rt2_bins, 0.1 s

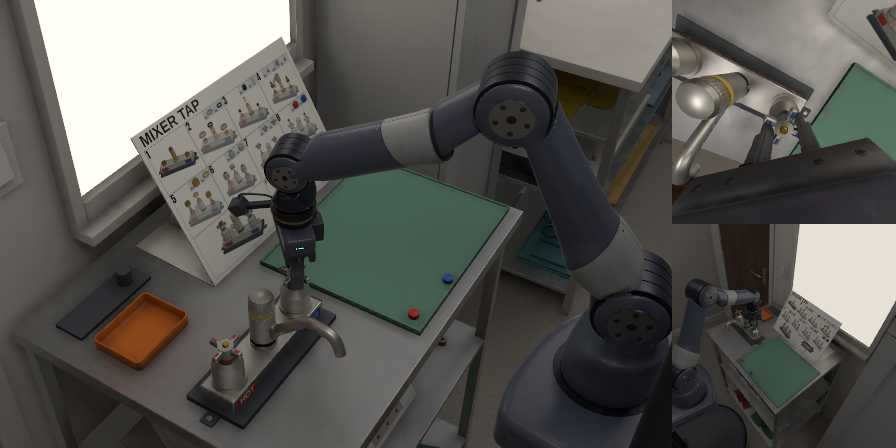R 525 214 966, 1 1 -100, 80 -60 1, 33. Base. Camera -145 928 1917, 48 -59 -65, -77 -64 1

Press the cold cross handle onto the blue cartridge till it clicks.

0 128 128 128 128 128 128 216 128 128 128
